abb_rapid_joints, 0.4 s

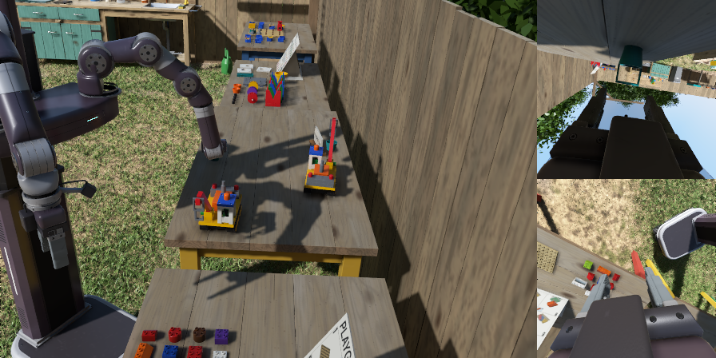R joints 20 46 10 86 1 38 89, 495 -341 1056, 0 1 -100, -95 32 1, 63. L joints 47 80 39 49 84 -71 168, 186 627 895, -57 77 -29, -80 -59 0, 68. Torso joints 878. Base. Camera 1287 -825 1677, -44 77 -46, 86 52 4
T_ROB_R: MoveAbsJ [19.7,46.0,10.0,85.8,0.7,38.4,88.7], vmax, fine, tool0;
T_ROB_R: g_MoveTo 63.1;
T_ROB_L: MoveAbsJ [46.6,80.5,39.4,48.5,83.6,-71.5,168.0], vmax, fine, tool0;
T_ROB_L: g_MoveTo 68.2;
Set_torso [878.4];
Set_base [0.0,0.0,0.0];

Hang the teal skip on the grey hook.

T_ROB_L: MoveAbsJ [49.7,86.2,36.7,44.0,80.6,-70.1,166.8], vmax, fine, tool0;
Set_base [-0.1,-0.2,0.0];
